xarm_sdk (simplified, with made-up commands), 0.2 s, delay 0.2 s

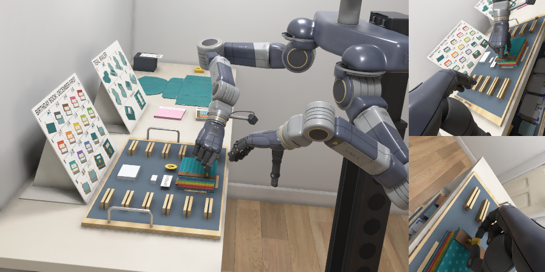R 429 31 78, 25 -7 -97, 28 96 0, 4, tips 18 33 107, 18 58 108, 7 45 63, -10 43 56, -22 42 51. L 376 325 207, 14 -22 -97, -54 80 -26, 96, tips 15 12 123, 21 -106 124, 4 -106 125, -13 -107 122, -28 -104 102. Base. Camera 835 1600 763, -23 -91 -34, -97 22 7
right.set_servo_cartesian([428.7, 31.3, 78.4, 180.0, 14.9, 163.9])
right.set_gripper_position(33)
right.move_thumb(17.7, 32.8, 106.6)
right.move_index(18.2, 58.5, 108.1)
right.move_middle(6.6, 44.6, 63.2)
right.move_ring(-10.0, 42.6, 56.2)
right.move_little(-21.7, 42.1, 51.2)
left.set_servo_cartesian([375.7, 324.7, 206.7, -165.1, -0.2, -146.3])
left.set_gripper_position(850)
left.move_thumb(15.0, 12.0, 123.1)
left.move_index(21.1, -105.7, 124.2)
left.move_middle(4.0, -106.2, 125.3)
left.move_ring(-12.5, -106.9, 121.5)
left.move_little(-28.1, -104.4, 102.2)
base.move(0.0, 0.0, 0.0)

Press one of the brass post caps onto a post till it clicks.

right.set_servo_cartesian([429.6, 32.1, 77.2, 180.2, 17.9, 164.0])
right.set_gripper_position(0)
right.move_thumb(17.7, 34.9, 105.5)
right.move_index(19.0, 53.4, 106.0)
right.move_middle(6.6, 44.8, 63.5)
right.move_ring(-10.0, 42.6, 57.2)
right.move_little(-21.7, 41.1, 52.2)
left.set_servo_cartesian([375.5, 324.7, 206.7, -165.1, -0.2, -146.3])
left.move_thumb(15.0, 11.9, 123.1)
base.move(-0.1, 0.2, 0.0)
